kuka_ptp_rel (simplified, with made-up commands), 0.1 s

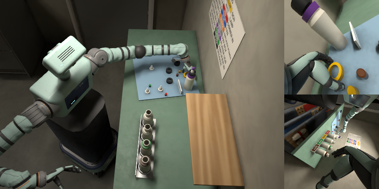R joints -30 78 53 122 146 -59 -94, 406 -376 247, 84 9 -53, -10 99 0, 81, tips 13 -10 103, 18 89 104, 3 90 105. L joints 36 64 5 45 103 -81 -27, 530 626 20, 0 0 -100, -97 25 0, 66, tips 13 0 105, 20 -78 106, 6 -78 105. Torso joints 203. Base. Camera 792 -420 1306, -29 47 -83, 85 53 0

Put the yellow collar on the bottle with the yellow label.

L: PTP_REL {A1 -0.23, A2 -0.01, A3 0.01, A4 0.39, A5 -0.02, A6 0.08, A7 0.23}
